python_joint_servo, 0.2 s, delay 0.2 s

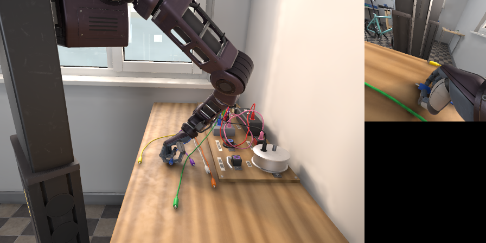R joints 48 26 -107 76 102 -67 -83, 240 -92 -1, -31 -31 -90, -70 71 0, 0, tips 15 30 89, 16 48 91, 5 37 57, -8 34 51, -18 33 46. Torso joints 819. Base. Camera -185 -641 420, 60 71 -36, 77 -64 3
arm.servo_j([0.837, 0.450, -1.859, 1.328, 1.784, -1.165, -1.443])
arm.gripper.move(0.000)
arm.move_thumb(0.015, 0.030, 0.089)
arm.move_index(0.016, 0.048, 0.091)
arm.move_middle(0.005, 0.037, 0.057)
arm.move_ring(-0.008, 0.034, 0.051)
arm.move_little(-0.018, 0.033, 0.046)
torso.move(0.819)
base.move(0.000, 0.000, 0.000)

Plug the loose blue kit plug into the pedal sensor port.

arm.servo_j([0.894, 0.531, -1.851, 1.499, 1.741, -1.141, -1.334])
arm.move_thumb(0.019, 0.055, 0.071)
arm.move_index(0.021, 0.025, 0.072)
arm.move_middle(0.005, 0.037, 0.055)
arm.move_ring(-0.008, 0.034, 0.048)
arm.move_little(-0.017, 0.033, 0.044)
